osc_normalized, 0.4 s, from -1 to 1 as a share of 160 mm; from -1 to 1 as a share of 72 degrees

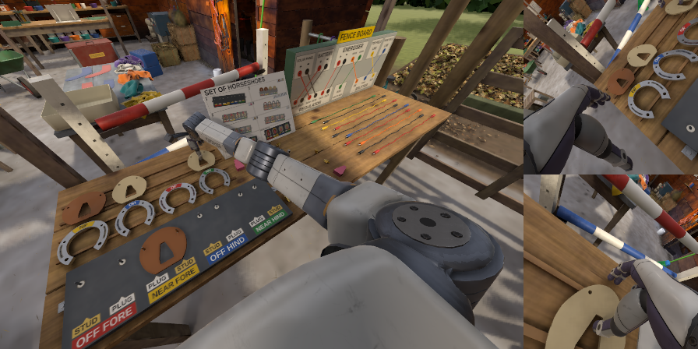R 800 -137 884, 0 0 -100, 100 0 0, 74, tips 15 3 124, 24 91 125, 6 92 126, -10 40 66, -22 39 59. L 530 400 1046, 0 0 -100, -94 34 0, 96, tips 15 12 123, 21 -106 124, 4 -106 125, -13 -107 122, -28 -104 102. Base. Camera 115 -44 1424, 55 -37 -75, -55 -83 0

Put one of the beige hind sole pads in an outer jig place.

[-0.002, -0.005, -0.022, 0.000, 0.000, 0.000, -0.18, 0.001, 0.041, 0.000, 0.000, -0.042, 0.000, 0.000, -0.041, 0.000, 0.000, 0.000, 0.000, 0.000, 0.000, 0.000, 0.000, 0.000, 0.000, 0.000, 0.000, 0.000, -1.00, 0.000, 0.000, 0.000, 0.000, 0.000, 0.000, 0.000, 0.000, 0.000, 0.000, 0.000, 0.000, 0.000, 0.000, 0.000, 0.000, 0.000, 0.000]
